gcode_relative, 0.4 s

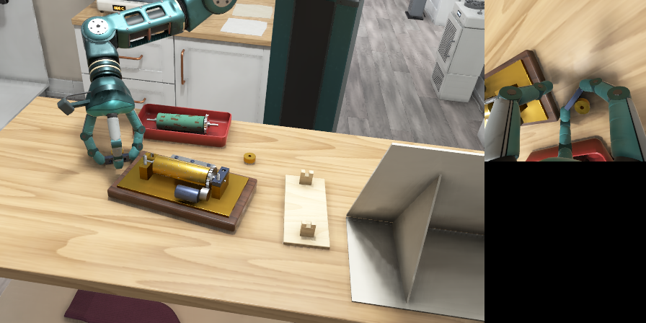R 589 -197 22, 25 22 -94, -70 -63 -33, 52, tips 0 -32 151, 31 18 152, -30 17 152. Base. Camera 1190 301 576, -75 -29 -59, -40 92 6

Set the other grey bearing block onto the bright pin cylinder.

G91 G1 X-1.1 Y-1.1 Z26.2 A0.6 B-2.0 C-1.5 S32.5
M100 (thumb) 0.0 -1.2 0.9
M100 (index) 1.1 1.0 0.7
M100 (middle) -1.6 0.7 0.6
